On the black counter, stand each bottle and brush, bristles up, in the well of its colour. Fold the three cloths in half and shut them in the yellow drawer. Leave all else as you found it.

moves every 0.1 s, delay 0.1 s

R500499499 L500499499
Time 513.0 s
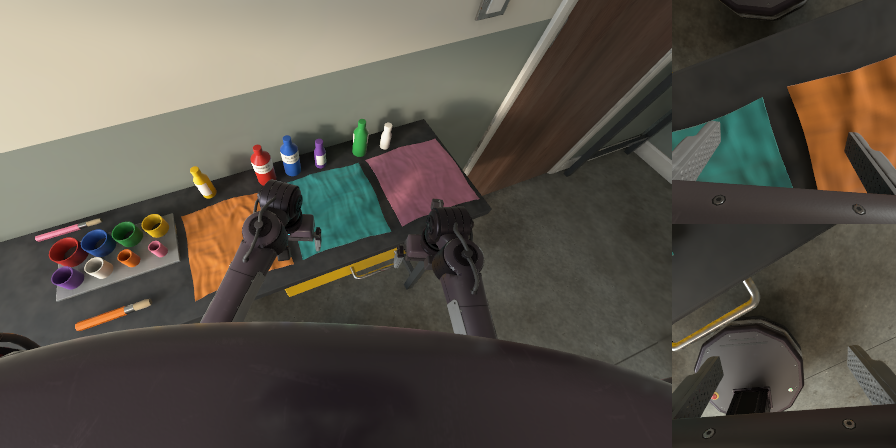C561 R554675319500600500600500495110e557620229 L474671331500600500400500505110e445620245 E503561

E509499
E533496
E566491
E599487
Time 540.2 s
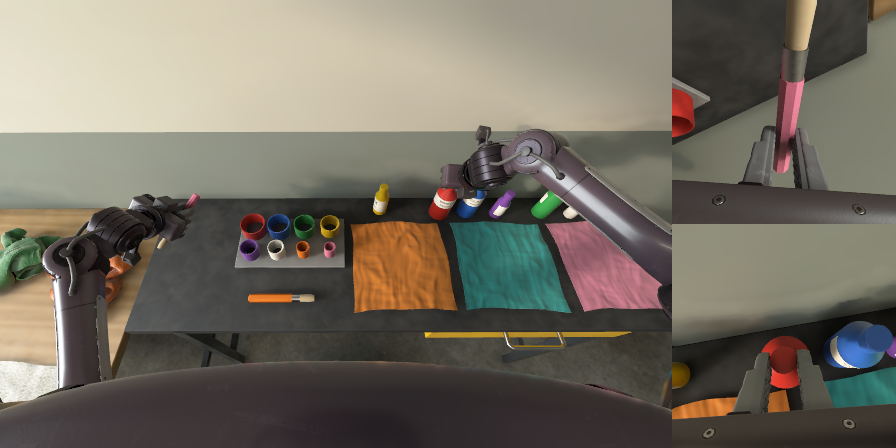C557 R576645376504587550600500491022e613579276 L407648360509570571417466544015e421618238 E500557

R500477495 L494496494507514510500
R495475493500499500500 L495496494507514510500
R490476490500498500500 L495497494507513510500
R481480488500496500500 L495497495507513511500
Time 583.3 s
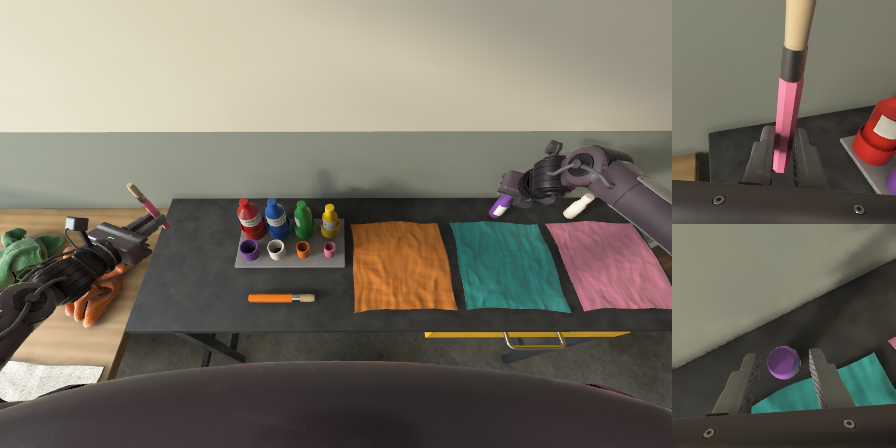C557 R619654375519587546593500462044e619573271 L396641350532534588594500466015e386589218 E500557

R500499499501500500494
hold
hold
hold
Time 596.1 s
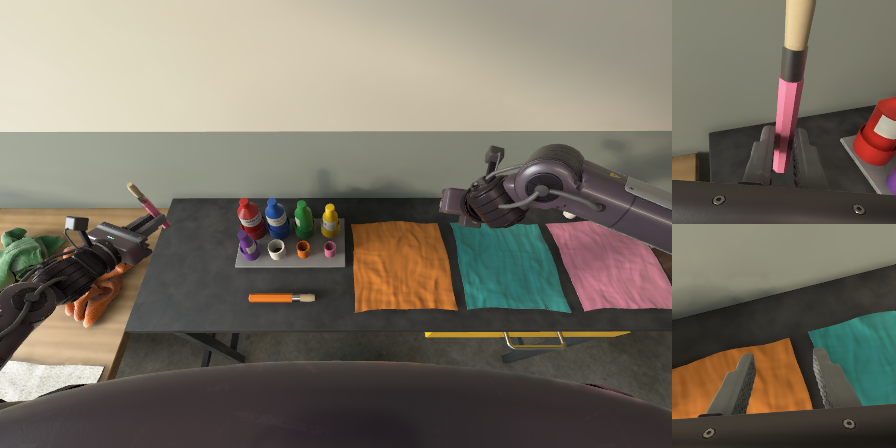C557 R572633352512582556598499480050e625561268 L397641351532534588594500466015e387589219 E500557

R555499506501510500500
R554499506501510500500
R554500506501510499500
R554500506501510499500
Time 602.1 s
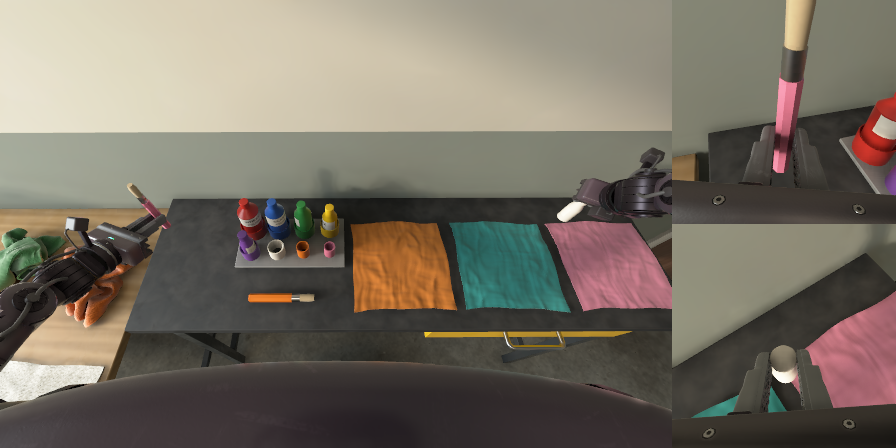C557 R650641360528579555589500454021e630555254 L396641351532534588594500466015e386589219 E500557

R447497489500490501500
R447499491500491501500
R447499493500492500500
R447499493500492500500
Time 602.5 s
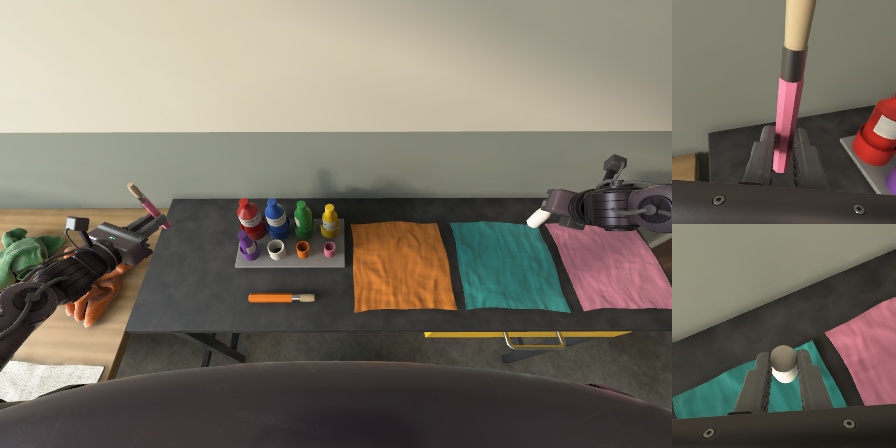C557 R627640355520579558595500468021e631552248 L396642351532534588594500466015e386589219 E500557

R446499493500492500500
R447499494500492500500
R447499494500492500500
R447500494500492500500
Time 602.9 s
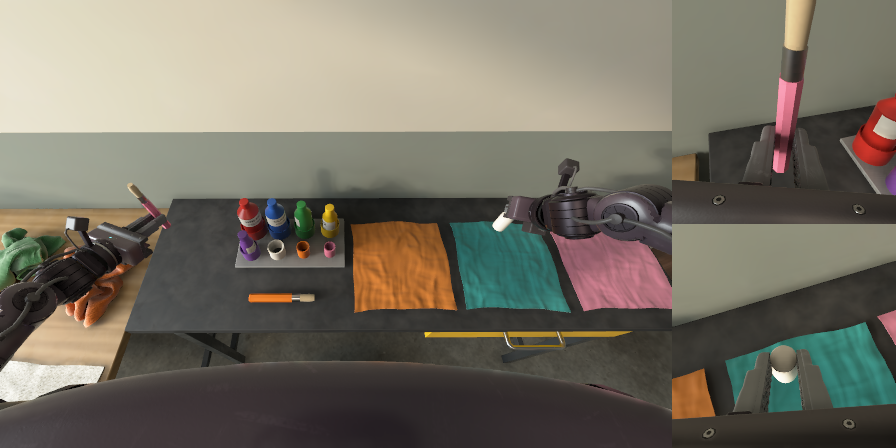C557 R604640353513579560598500479021e631553250 L396641351532534588594500466015e386589219 E500557

R447500493500492500500e497507516
R447499493500492501500
R447498494500492501500
R447500493500491500500
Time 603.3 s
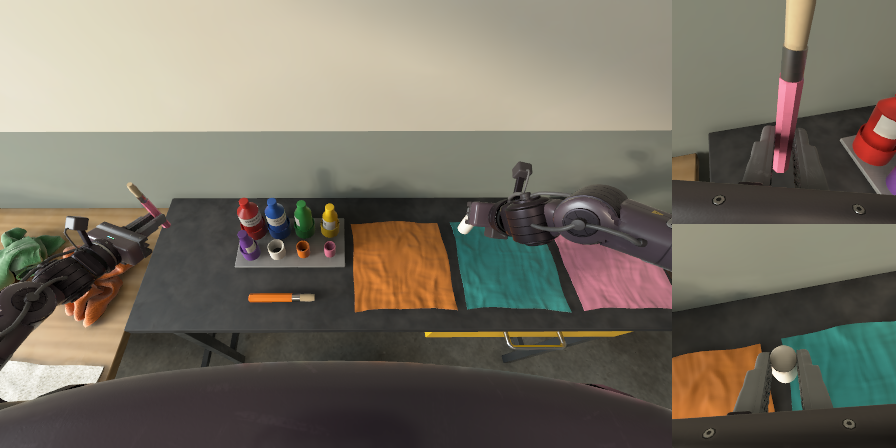C557 R581639351505579561600500491021e630556256 L396641351532534588594500466015e386589219 E500557

R447500493500491500500
R448500493500492500500
R448499493500492500500
R448499493500492500500
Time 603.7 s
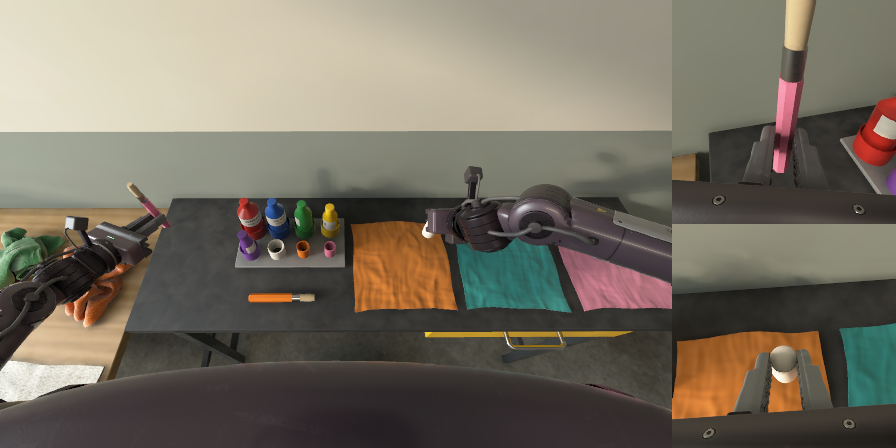C557 R557640348498579561600500504021e625563265 L396641351532534588594500466015e386589219 E500557

R448499493500492500500e479516530
R447499493500492500500e476515532
R448499494500492500500e473516530
R448500494500492500500e470517529
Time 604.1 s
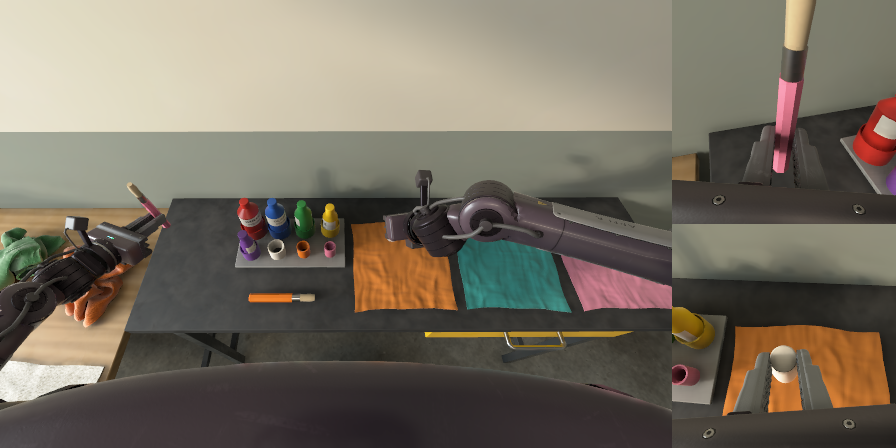C557 R534640346490579561599500516021e617570278 L396641351532534588594500466015e386589219 E500557

R448499495500491501500e468516526
R448499496500491501500e466514525
R447499496500491500500e464513525
R448499497501490500500e462510522
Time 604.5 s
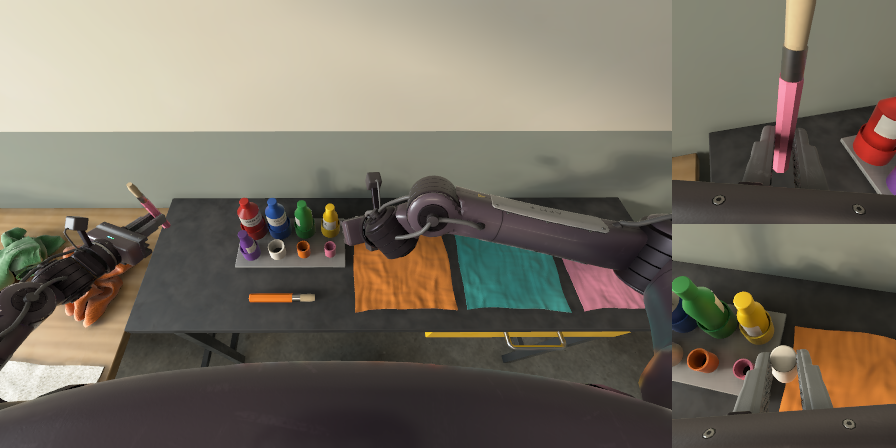C557 R511640344482579559596500529021e603577290 L397641351532534588594500466015e386589219 E500557

R448499497501490500500e462508520
R448498497500490501500e461506517
R448498497500490501500e461504515
R450499497500491500500e460502514
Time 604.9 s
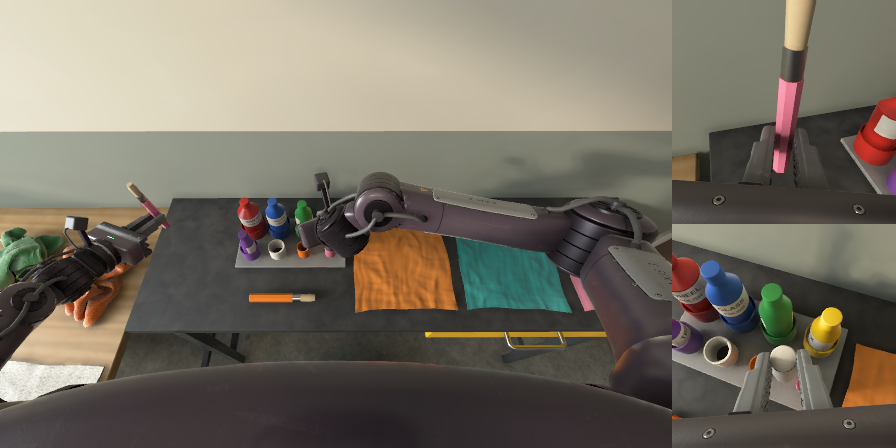C557 R487640343473579556590500543021e587581299 L397641350532534588594500466015e387589218 E500557

R459501497500494500500e464502510
R468501498e471503506
R474502498e474503504
R477502498
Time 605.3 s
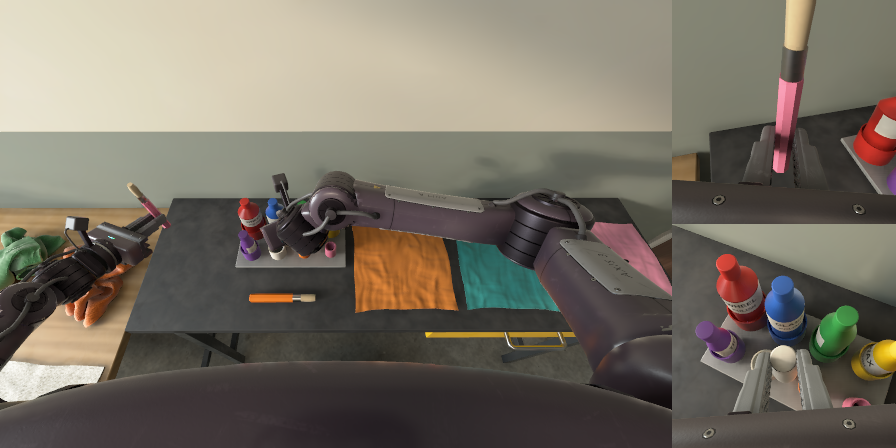C557 R470641343470579553587500550021e572582303 L397641350532534588594500466015e387589218 E500557

R482501499
R488501499
R495500499
hold
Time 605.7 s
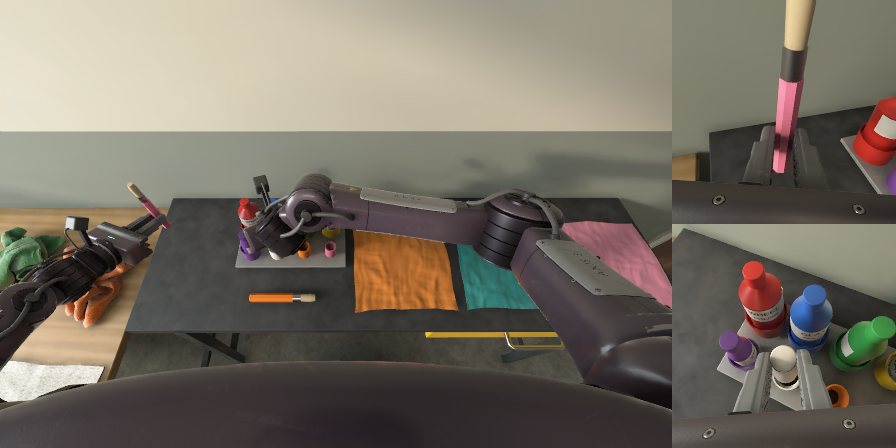C557 R462642343470579553587500549021e563583304 L397641350532534588594500466015e387589218 E500557

hold
hold
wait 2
R502500499
R503500499
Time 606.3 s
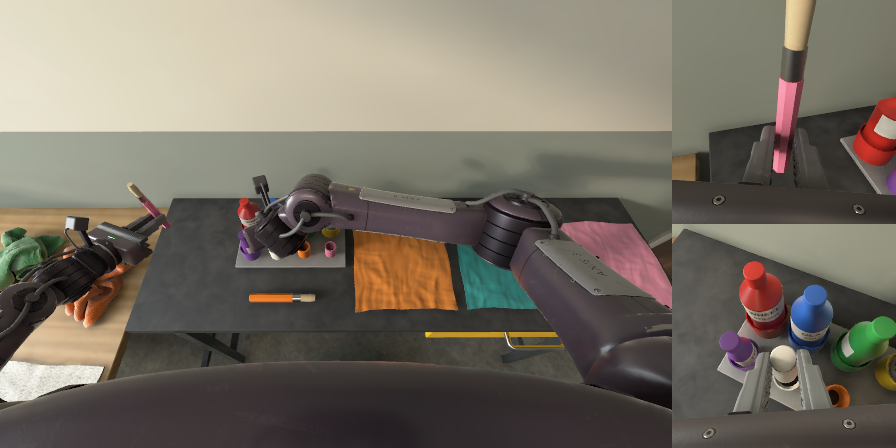C557 R462642343470579553587500549021e563583304 L397641350532534588594500466015e387589218 E500557

hold
hold
hold
R501502498
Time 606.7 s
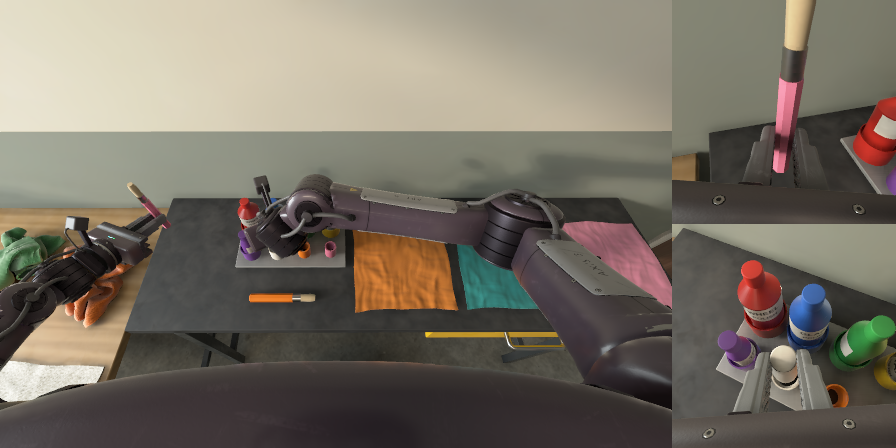C557 R463642343469579553587500549021e563583304 L397641350532534588594500466015e387589218 E500557

R502505498
R502508498
R502510498
R502511499
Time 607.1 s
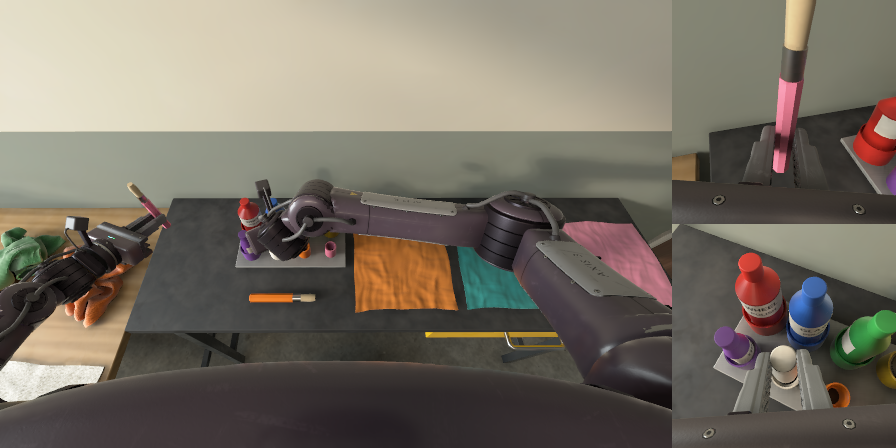C557 R463644343470579553587500549021e564584304 L397641350532534588594500466015e387589218 E500557

R501512499
R501514499
R501514498
R501511499e497498501
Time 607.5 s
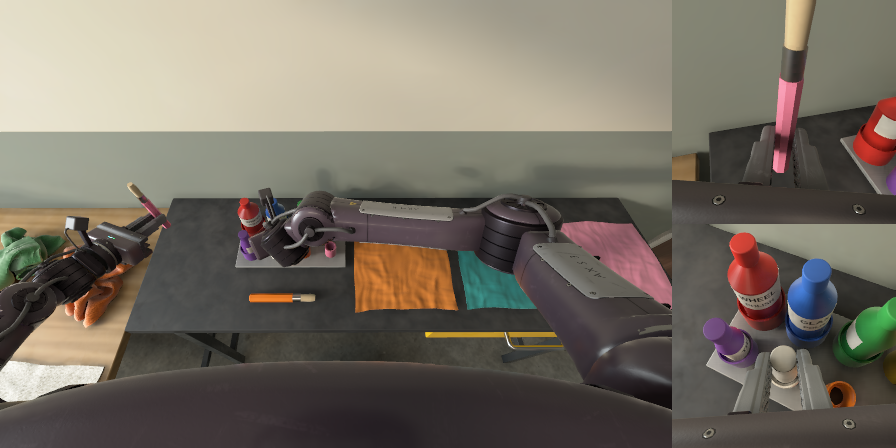C557 R463651343470579553587500549021e564585303 L397641350532534588594500466015e387589218 E500557

R501508499
hold
hold
hold
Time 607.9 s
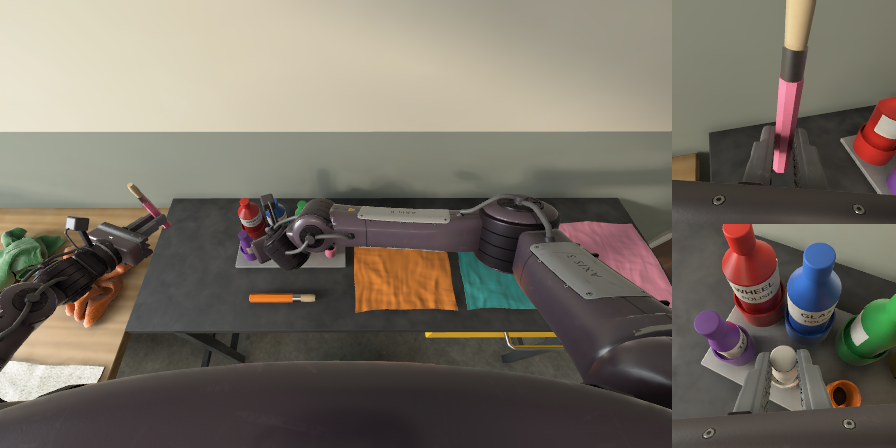C557 R463654343469579553587500549021e563584303 L397641350532534588594500466015e387589218 E500557

R501499499500500500520
hold
hold
hold
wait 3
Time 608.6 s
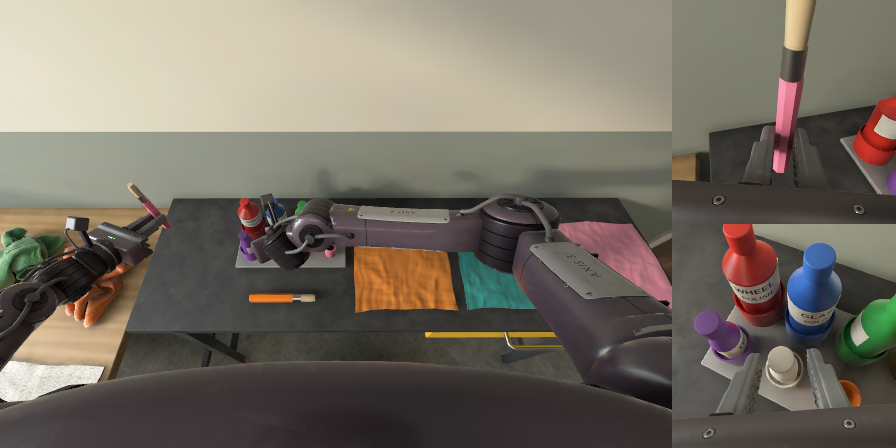C557 R463654343470579553587500549041e563584303 L397641350532534588594500466015e387589218 E500557

hold
hold
hold
R503493496500500500503
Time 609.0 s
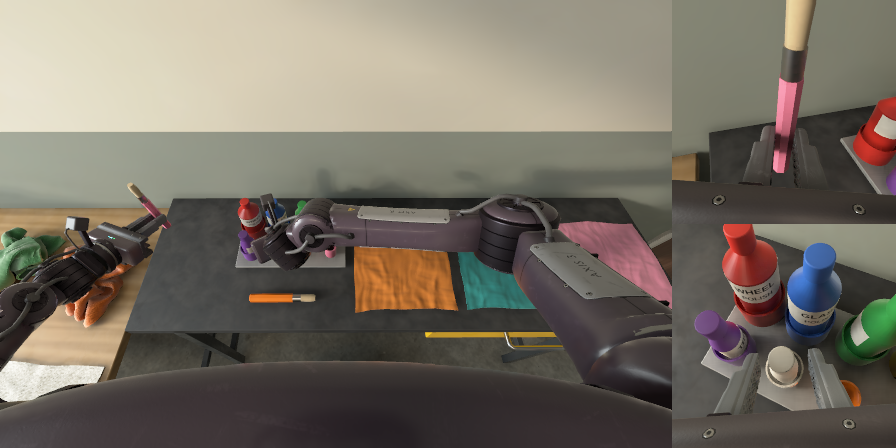C557 R463654343470579553587500549041e563584303 L397641350532534588594500466015e387589218 E500557

R504486493500499500508
R506481489
R508479485501498500500
R507486483501492501500
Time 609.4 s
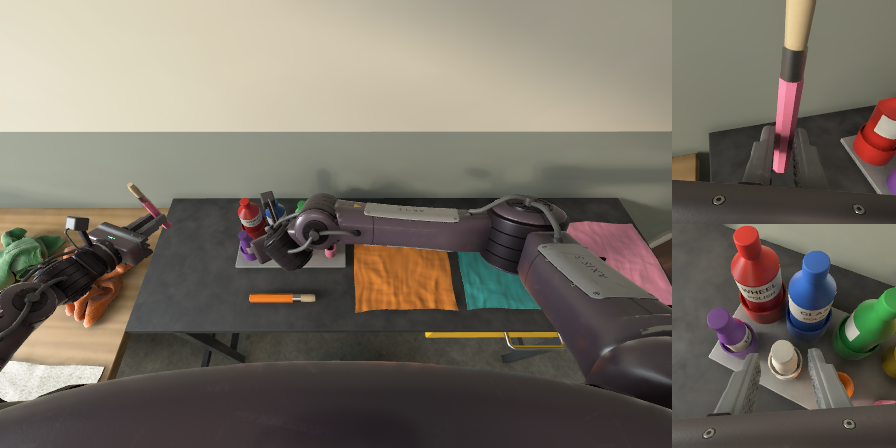C557 R465648339469579553586500551045e566585303 L397641350532534588594500466015e387589218 E500557

R504495483501486501500
R503501483500483500500e516486505
R503504482500483500500e516487504
R503505481501483501500e516490501
